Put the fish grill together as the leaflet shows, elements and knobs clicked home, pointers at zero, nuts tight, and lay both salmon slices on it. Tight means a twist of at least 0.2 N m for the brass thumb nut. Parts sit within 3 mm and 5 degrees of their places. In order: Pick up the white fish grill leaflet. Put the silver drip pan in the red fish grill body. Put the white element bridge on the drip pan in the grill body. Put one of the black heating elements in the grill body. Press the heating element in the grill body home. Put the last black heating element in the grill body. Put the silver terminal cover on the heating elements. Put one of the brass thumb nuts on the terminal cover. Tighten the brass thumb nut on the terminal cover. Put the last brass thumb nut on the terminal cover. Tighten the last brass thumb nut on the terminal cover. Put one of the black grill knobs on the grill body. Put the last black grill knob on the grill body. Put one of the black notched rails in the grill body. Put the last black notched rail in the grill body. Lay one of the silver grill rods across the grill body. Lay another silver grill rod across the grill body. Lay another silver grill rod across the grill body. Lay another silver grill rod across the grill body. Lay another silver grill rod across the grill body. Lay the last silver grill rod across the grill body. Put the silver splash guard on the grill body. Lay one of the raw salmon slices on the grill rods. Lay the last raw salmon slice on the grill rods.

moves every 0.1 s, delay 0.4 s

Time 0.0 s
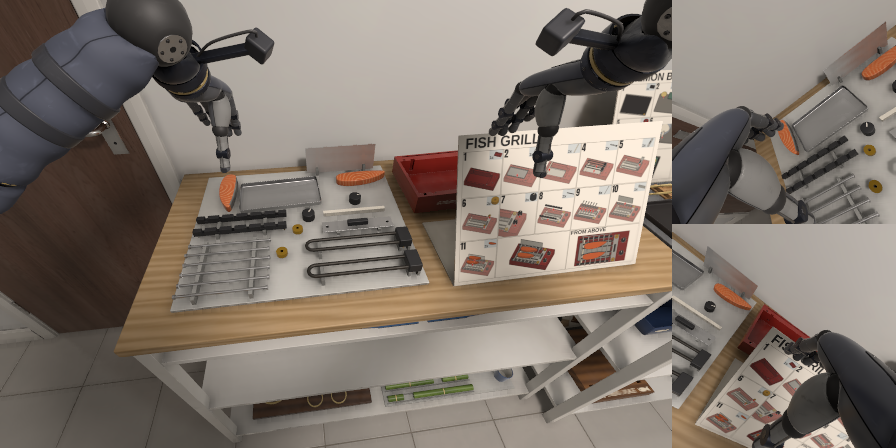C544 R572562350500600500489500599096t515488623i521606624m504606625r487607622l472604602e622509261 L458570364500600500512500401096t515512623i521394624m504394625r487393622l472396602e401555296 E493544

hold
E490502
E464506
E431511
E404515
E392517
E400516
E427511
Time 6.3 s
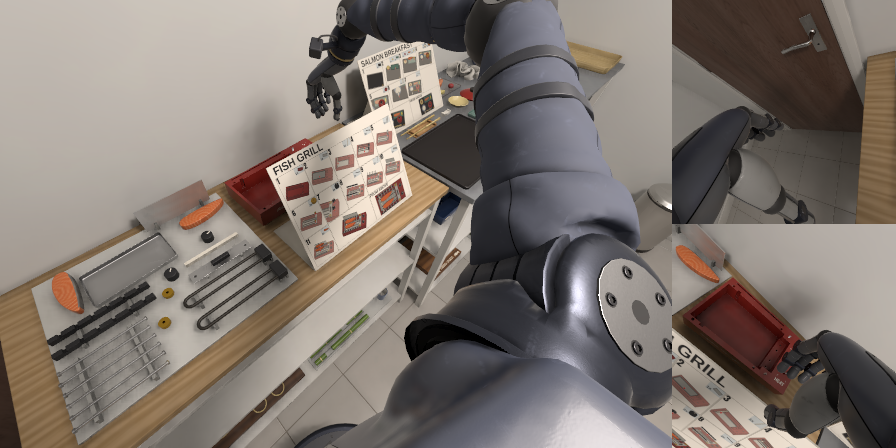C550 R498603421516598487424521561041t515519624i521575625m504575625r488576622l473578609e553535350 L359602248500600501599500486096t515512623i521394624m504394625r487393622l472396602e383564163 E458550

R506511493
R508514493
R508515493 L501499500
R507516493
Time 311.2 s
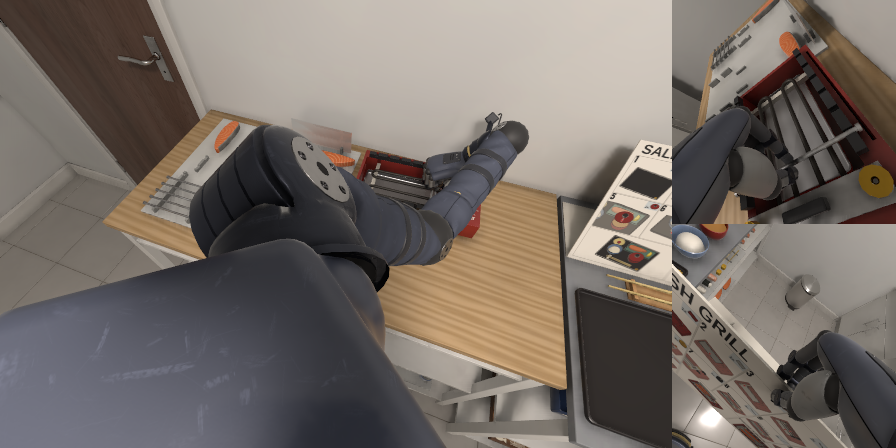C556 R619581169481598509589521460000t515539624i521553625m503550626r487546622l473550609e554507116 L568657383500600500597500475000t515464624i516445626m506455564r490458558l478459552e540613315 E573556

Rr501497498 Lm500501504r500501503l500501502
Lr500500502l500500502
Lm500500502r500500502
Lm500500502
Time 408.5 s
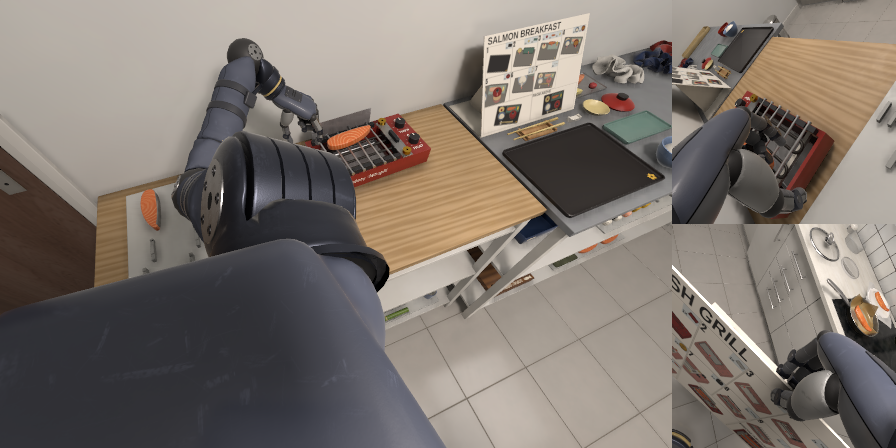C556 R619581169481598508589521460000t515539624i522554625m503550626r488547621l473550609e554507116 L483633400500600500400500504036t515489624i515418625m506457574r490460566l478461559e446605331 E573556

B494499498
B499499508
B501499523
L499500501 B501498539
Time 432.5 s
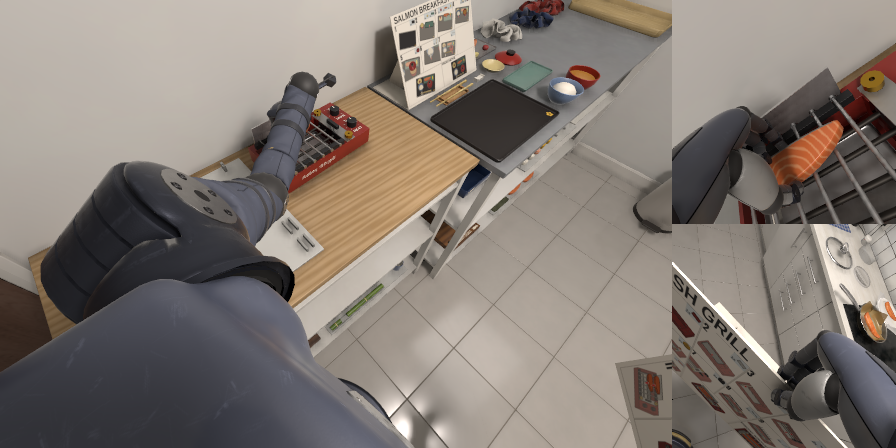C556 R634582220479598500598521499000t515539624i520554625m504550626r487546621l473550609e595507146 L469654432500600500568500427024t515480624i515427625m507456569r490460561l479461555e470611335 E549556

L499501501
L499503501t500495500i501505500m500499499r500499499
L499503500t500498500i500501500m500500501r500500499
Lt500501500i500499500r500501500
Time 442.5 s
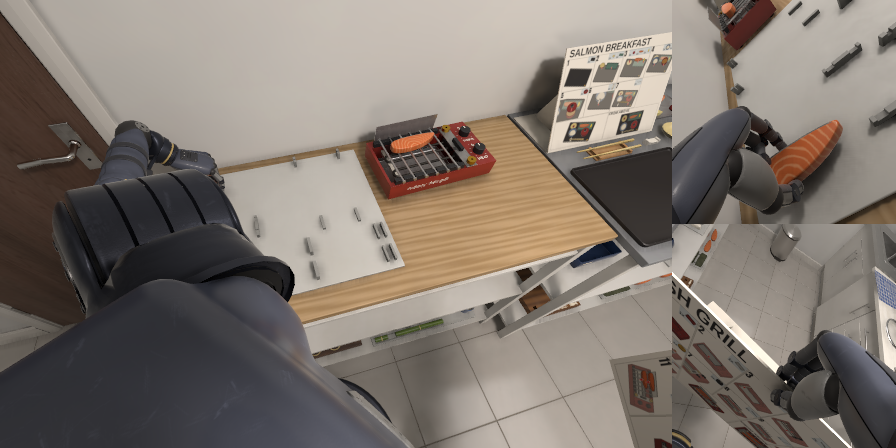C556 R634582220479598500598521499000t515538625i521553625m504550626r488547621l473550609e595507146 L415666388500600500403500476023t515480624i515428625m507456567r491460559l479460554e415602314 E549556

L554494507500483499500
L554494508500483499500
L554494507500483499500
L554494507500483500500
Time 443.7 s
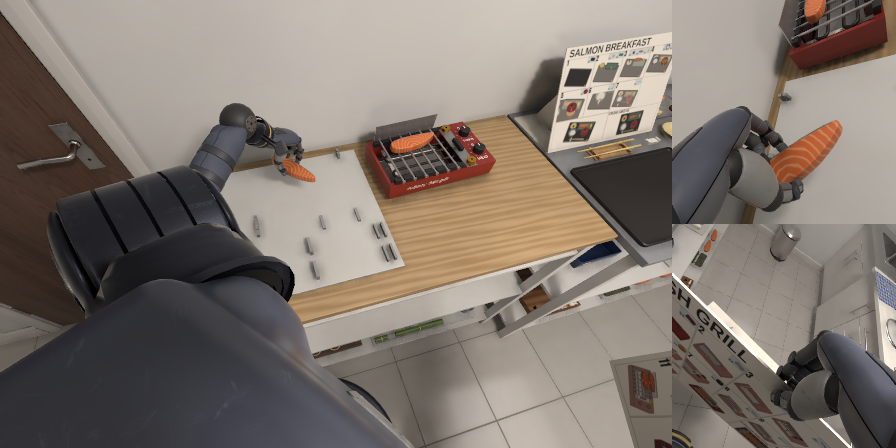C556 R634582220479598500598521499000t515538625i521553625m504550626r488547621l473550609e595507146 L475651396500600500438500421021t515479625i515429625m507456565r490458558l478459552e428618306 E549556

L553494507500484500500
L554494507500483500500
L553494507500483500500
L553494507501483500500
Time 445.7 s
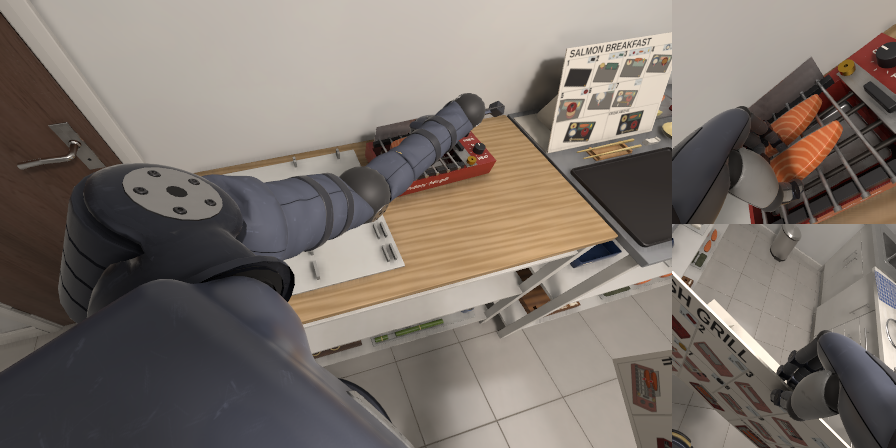C556 R634581220479598500598521499000t515539625i521553625m504550626r488547621l473550609e596507146 L565648408500600500530500405021t515478625i515430625m507456565r490458558l478459552e514600328 E549556

L499511500t501494499i501505499
L500506500t500498500i500502500
L500502500t500501500i500499500
Lt500502500i500498500
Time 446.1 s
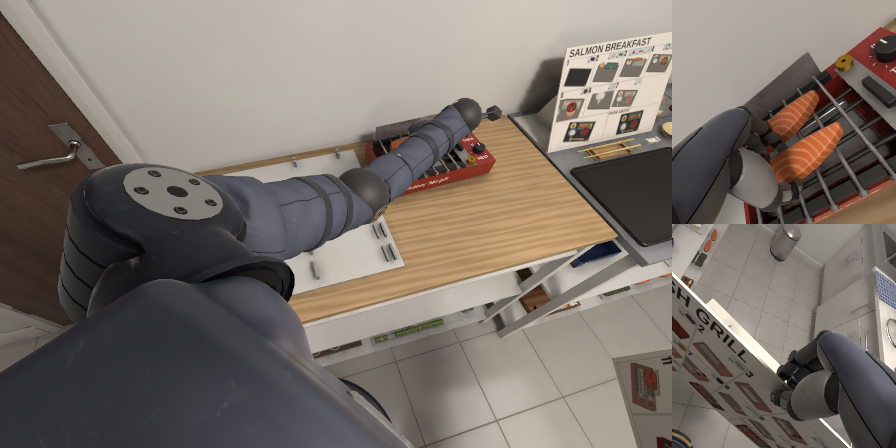C556 R634582220479598500598521499000t515539625i521553625m504550626r487547621l473550609e595507146 L565652408500600500530500404021t514478625i515430625m507456565r490458558l478459552e513601328 E549556

Lt500504500i500497500
Lt500505500i500496500
Lt500507500i500492500m500501504r500500502l500501503
Lt501505500m500500506l500501504
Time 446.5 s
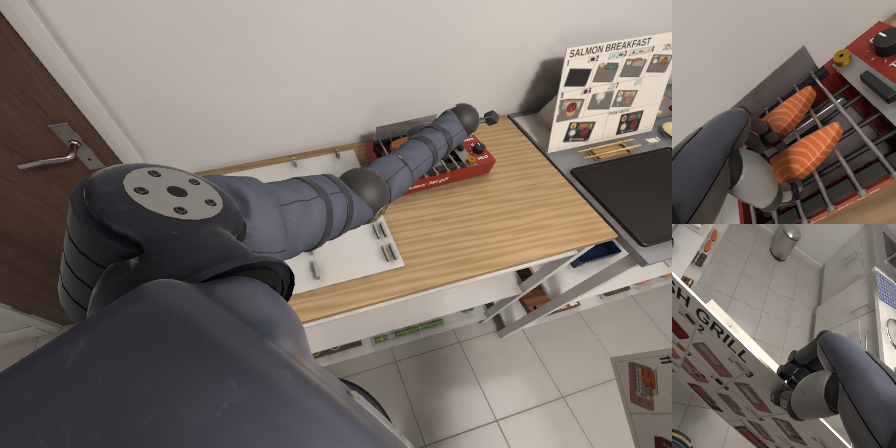C556 R634582220479598500598521499000t515539625i521553625m504550626r487547621l473550609e595507146 L565654408500600500529500404023t514479625i514428626m507456565r490458558l478459552e513601328 E549556

Lm500500506r500501506l500501503
Li501499500m500500505
Lm500501504r500501505l500500502
Lr500500502
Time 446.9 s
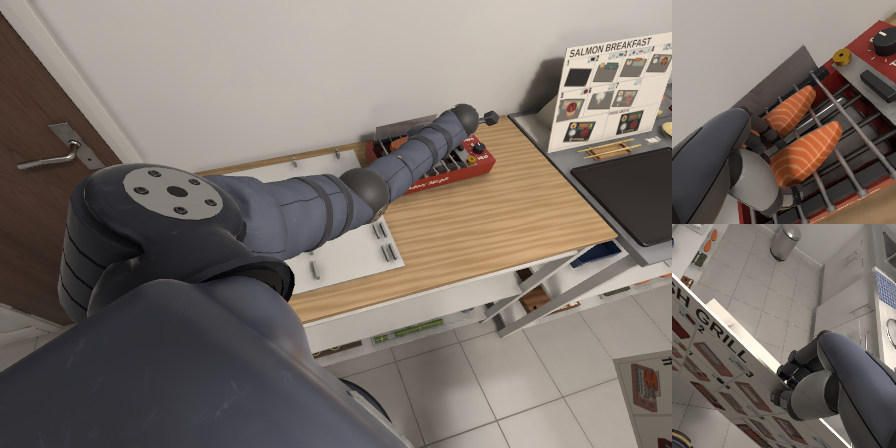C556 R634582220479598500598521499000t515539625i521553625m504550626r487547621l473550609e595507146 L565654408500600500529500404032t514485625i514422626m507456567r490458559l478460554e513601328 E549556

Lr500500502
Ll501500502
L499498500
L499489499
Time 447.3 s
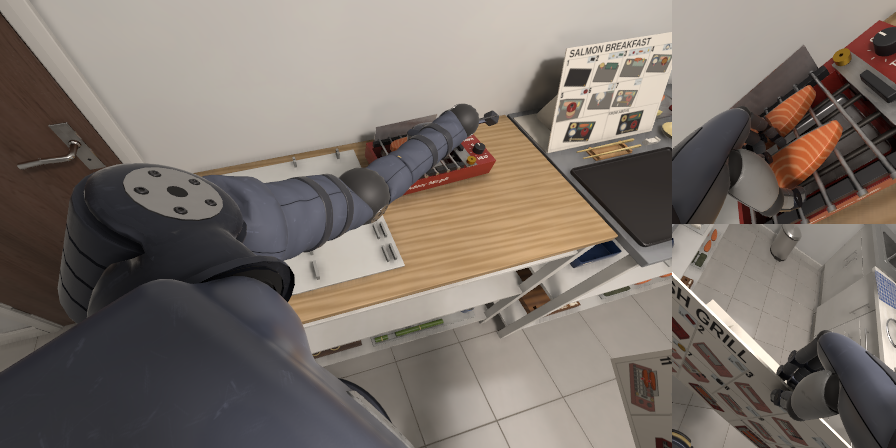C556 R634582220479598500598521499000t515539625i521553625m504550626r487547621l473550609e595507146 L565654408500600500529500404034t515487625i515419626m507457573r490460565l478460557e513601328 E549556

L500478498l500501501
L503468493
L506463485t500499500
L510464475
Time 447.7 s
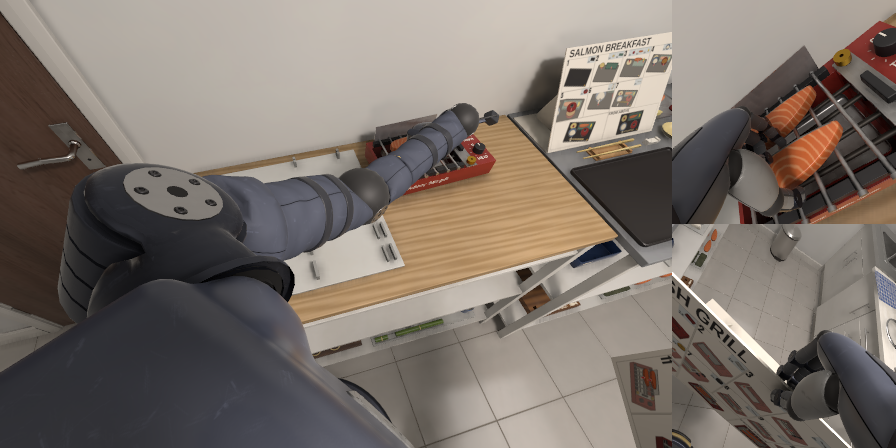C556 R634582220479598500598521499000t515539625i521553625m504550626r487547621l473550609e595507146 L565653408500600500529500404034t515487625i515419626m507457574r490459566l479460559e513601328 E549556

L513466468l501500500
L514469465
L514472467499499501500
L511478474
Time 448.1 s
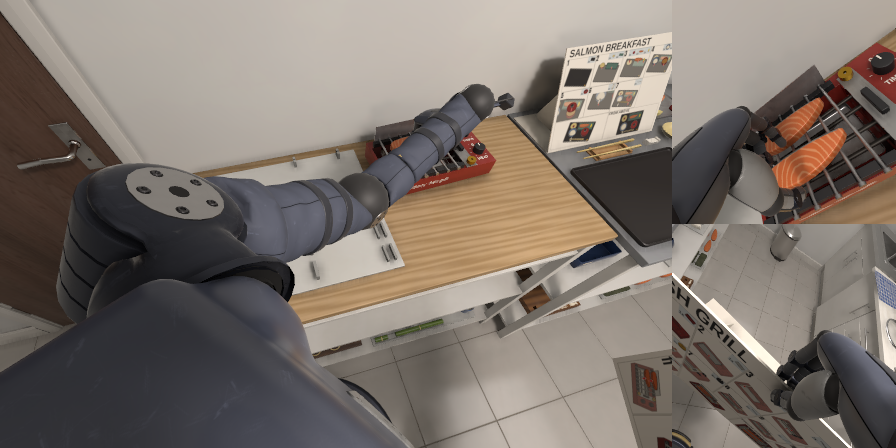C556 R634582220479598500598521499000t515539625i521553625m504550626r487547621l473550609e595507146 L567639403500600500530500404034t515487625i515419626m507457574r490459566l478461560e513603326 E549556

L507484483
L503492492500500500500
hold
hold
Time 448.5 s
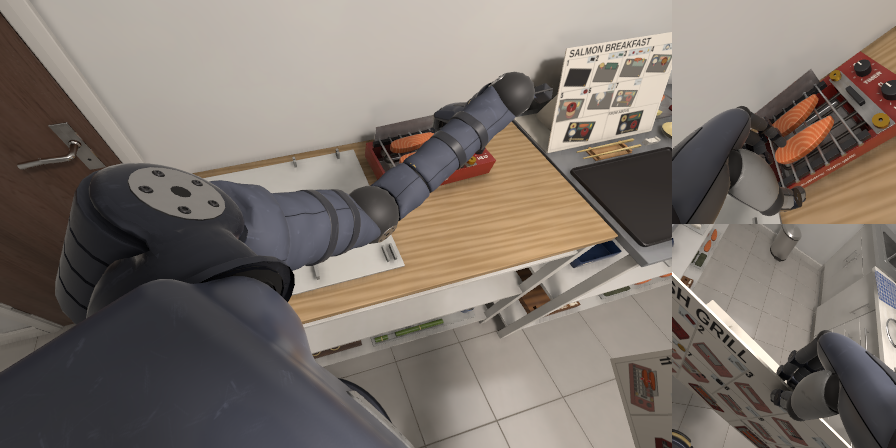C556 R634582220479598500598521499000t515539625i521553625m504550626r487547621l473550609e595507146 L573626389500600500530500405034t515487625i515419626m507457574r490459566l479461560e517604321 E549556

hold
hold
L500500499 B500500503
B500500510
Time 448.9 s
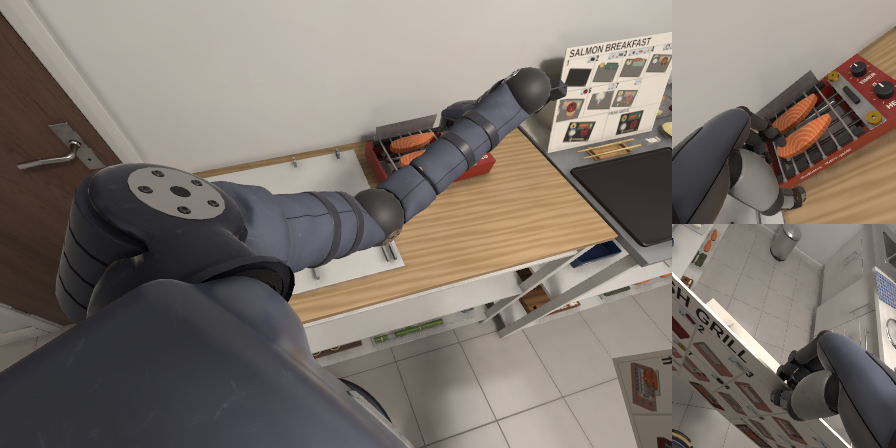C556 R634582220479598500598521499000t515539625i521553625m504550626r487547621l473550609e595507146 L574623386500600500530500405034t515487625i515419626m507457574r490459566l479461560e519604319 E549556

B500500522
L498500502 B500500533
R499498503 B500500544
L498501502 B500500553
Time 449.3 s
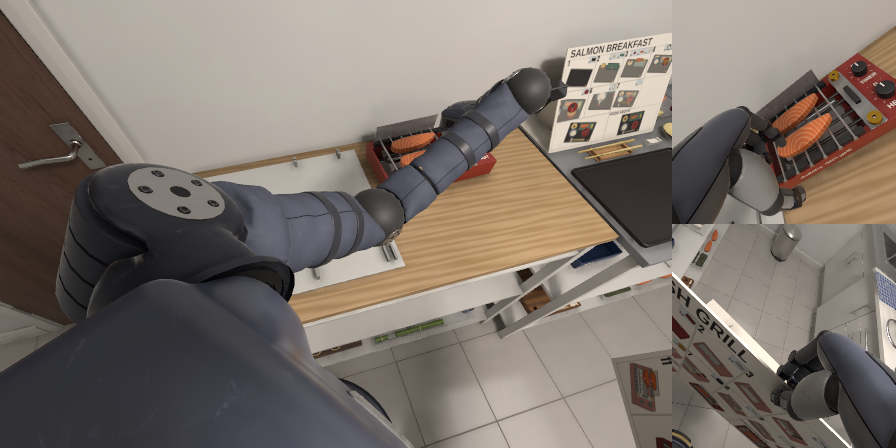C556 R634582221479598500598521499000t515539625i521553625m504550626r487547621l473550609e595507146 L574623386500600500530500405034t515487625i515419626m507457574r490459566l479461560e519604319 E549556

R499499502 B500500560
L498500501 B500500566
B500500572
B500500575
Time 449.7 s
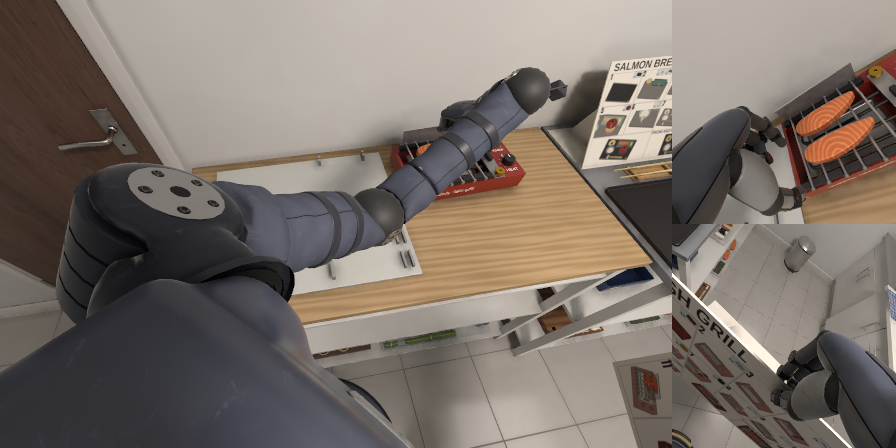C556 R634582221479598500598521499000t515539625i521553625m504550626r487547621l473550609e594507144 L574623386500600500530500405034t515487625i515419626m507457574r490459566l479461560e521604319 E549556

B500500577
B500500577
B500500575
B500500571
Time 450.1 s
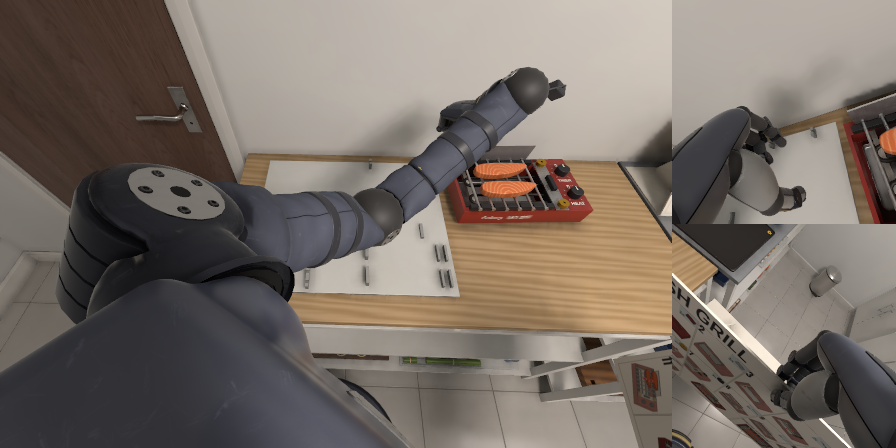C556 R634582221479598500598521499000t515539625i521553625m504550626r487547621l473550609e593507144 L573623386500600500530500405034t515487625i515419626m507457574r490459566l479461560e521604319 E549556

B500500566
B500500560
B500500552
B500500542
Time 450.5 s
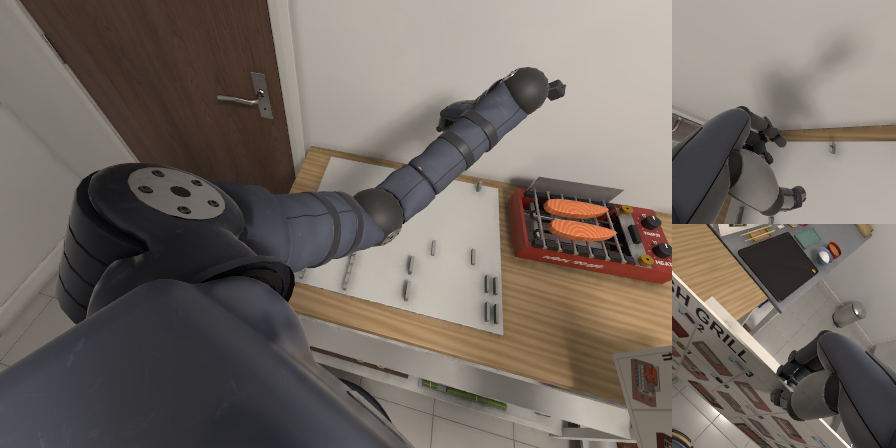C556 R634582221479598500598521499000t515539625i521553625m504550626r487547621l473550609e593507143 L573623386500600500530500405034t515487625i515419626m507457574r490459566l479461560e521604318 E549556

L500499499 B500500532
R500499498 L501499498 B500500522
Rt500517494m501494497 B500500510
R500499498 L501499498
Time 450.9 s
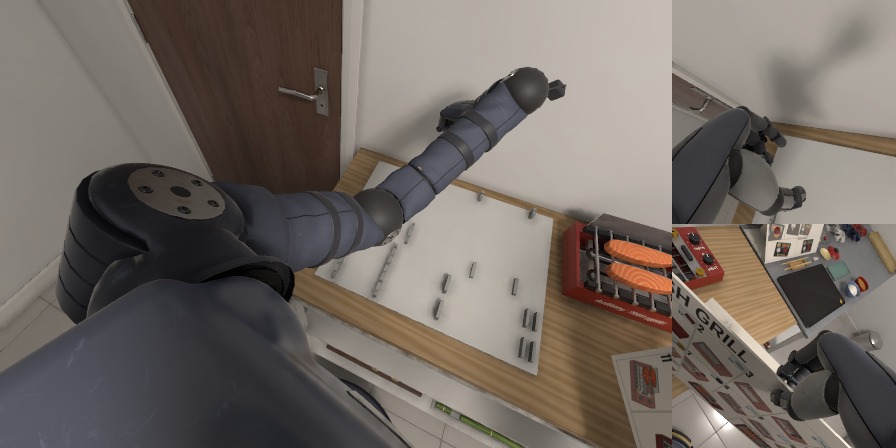C556 R634582221479598500598521499000t515539625i521553625m504550626r487547621l473550609e594507145 L573623386500600500530500405034t515487625i515419626m507457574r490459566l479461560e520604319 E549556

hold
hold
R499499500
hold
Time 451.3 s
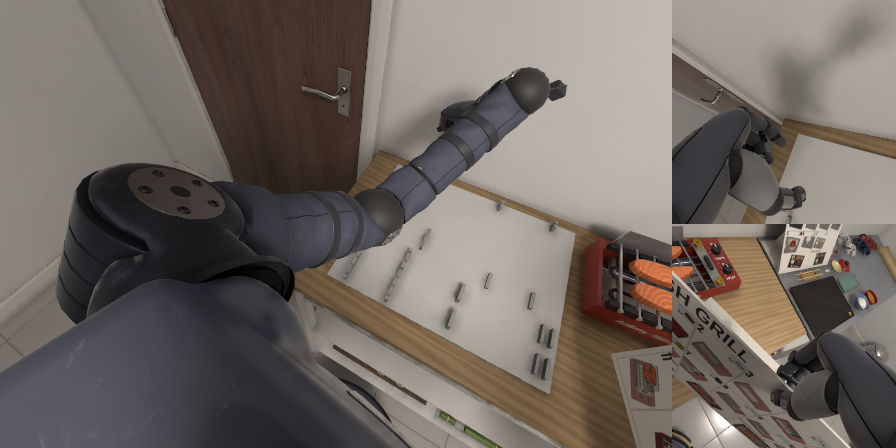C556 R634582221479598500598521499000t515539625i521553625m504550626r487547621l473550609e596507146 L574623386500600500530500405034t515487625i515419626m507457574r490459566l479461560e519604319 E549556

hold
L500500500
L500500500
hold
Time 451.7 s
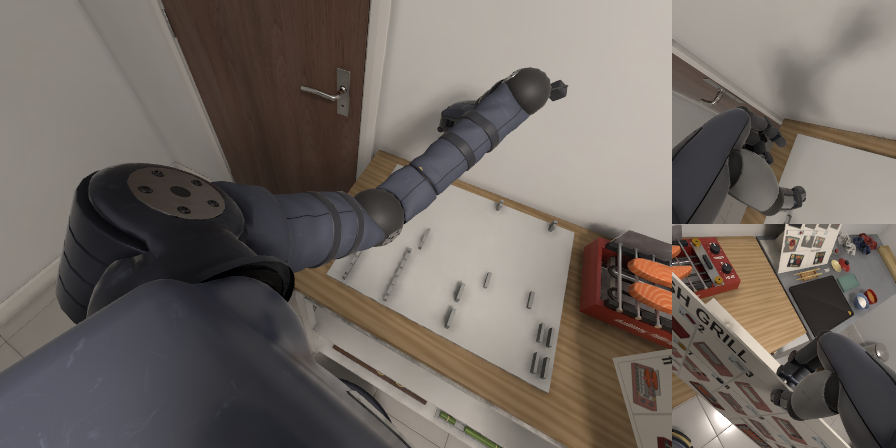C556 R634582220479598500598521499000t515539625i521553625m504550626r487547621l473550609e595507146 L574623385500600500530500405034t515487625i515419626m507457574r490459566l479461560e519604319 E549556

hold
E491499
E469497
E439495
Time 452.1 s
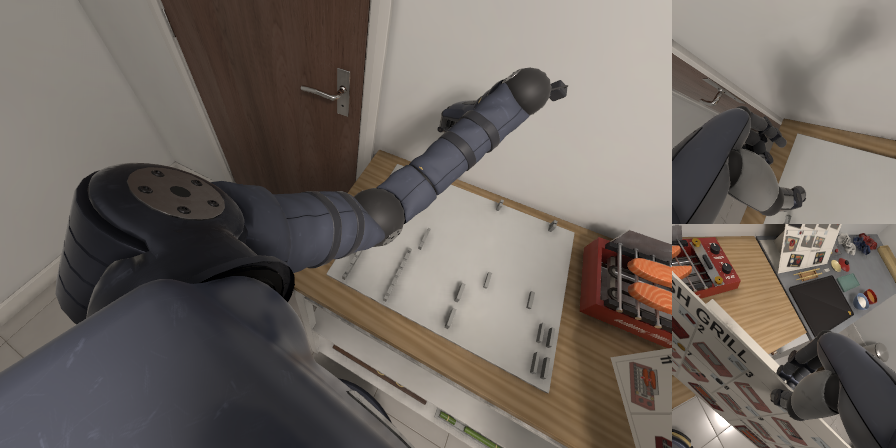C556 R634582220479598500598521499000t515539625i521553625m504550626r487547621l473550609e595507146 L574623386500600500530500405034t515487625i515419626m507457574r490459566l479461560e519604319 E549556

E408493
E380491
E360490
E349489
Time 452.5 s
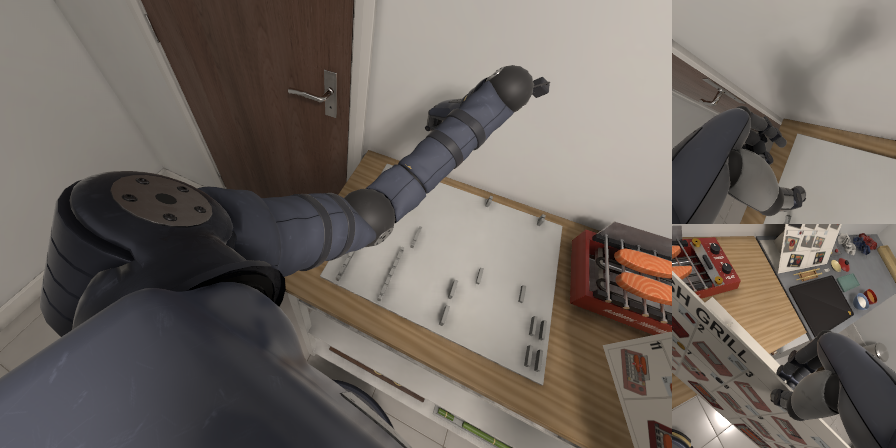C555 R634582235479598498597521510000t515539625i521553625m504550626r487547621l473550609e604507157 L556623392500600500541500409034t515487625i515419626m507457574r490459566l479461560e509604320 E542555

E349488
E358489
E376490
E402493
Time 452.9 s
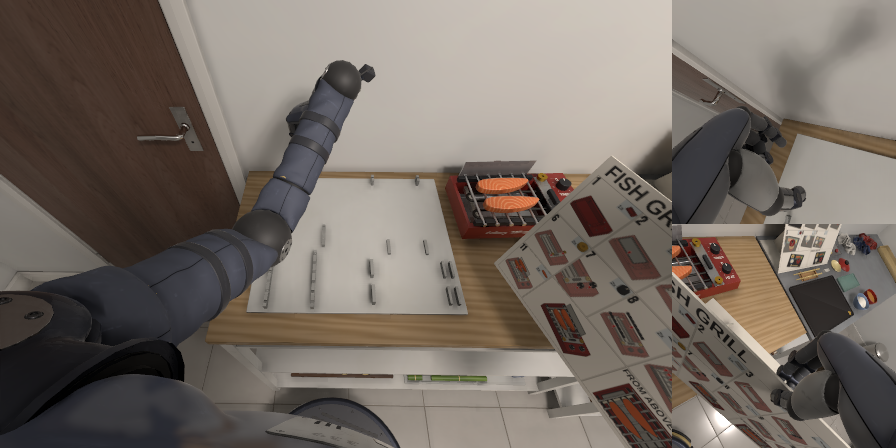C553 R617583295483598488581521554000t515539625i521553625m504550626r487547621l473550609e627508212 L475624398500600500579500438034t515487625i515419626m507457574r490459566l479461560e466605312 E515553

E435495
hold
hold
hold
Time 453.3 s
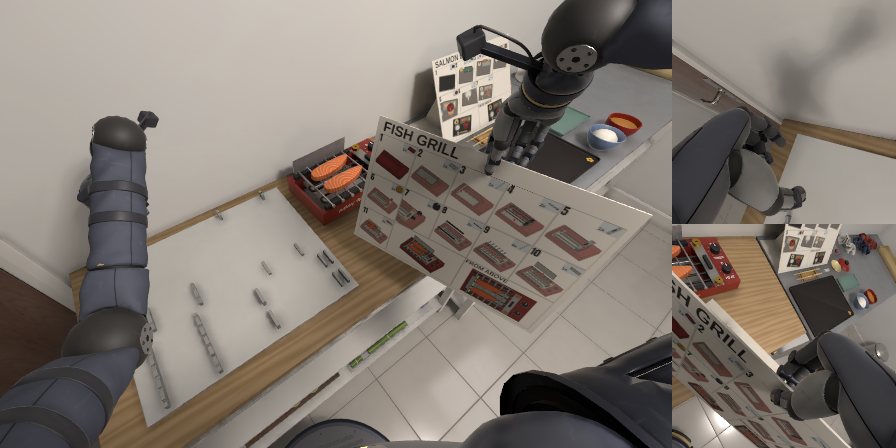C551 R559584348492598481536521591000t515539625i521553625m504550626r487547621l473550609e615509285 L384625351500600500600500494034t515487625i515419626m507457574r490459566l479461560e426606276 E480551

hold
hold
hold
hold
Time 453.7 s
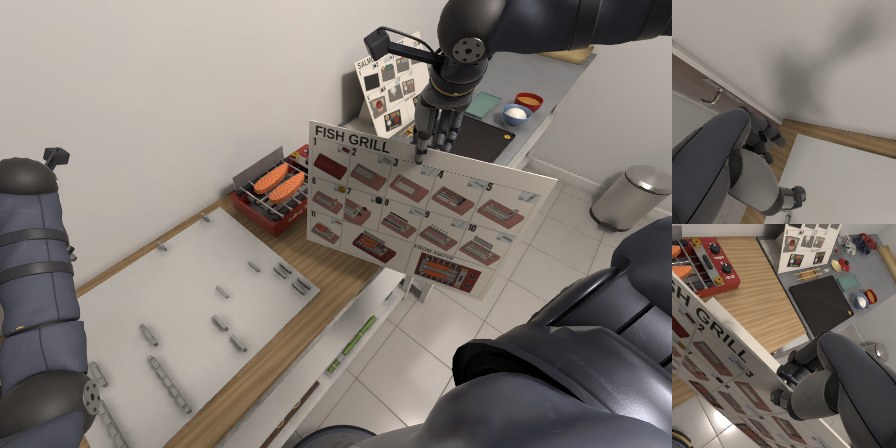C550 R539584355496598480520521596000t515539625i521553625m504550626r487547621l473550609e604509303 L365625329500600500599500511034t515487625i515419626m507457574r490459566l479461560e420606262 E470550

R498499504500496500500
R497499509501492500500
R495499514502488500500
R493499517502486501500
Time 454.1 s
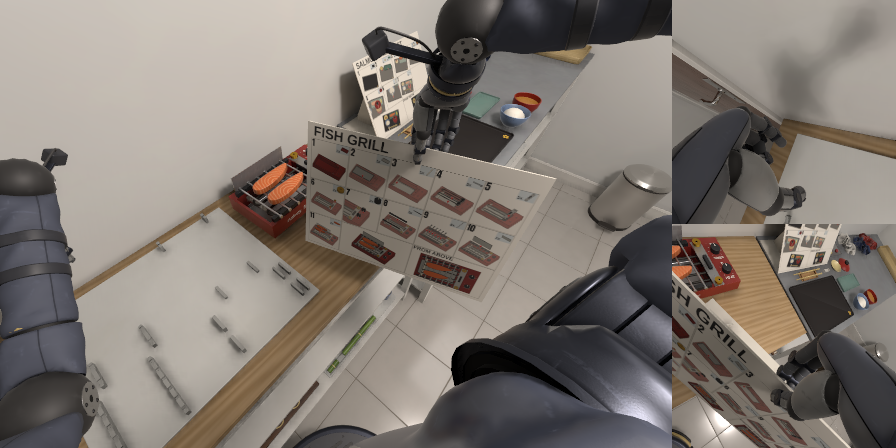C550 R539584356496598480520521596000t515539625i521553625m504550626r487547621l473550609e604509303 L365625329500600500599500511034t515487625i515419626m507457574r490459566l479461560e419606262 E470550

R493499519501485501500
R493499519501484500500
R493498518502484500500
R493499517501485500500
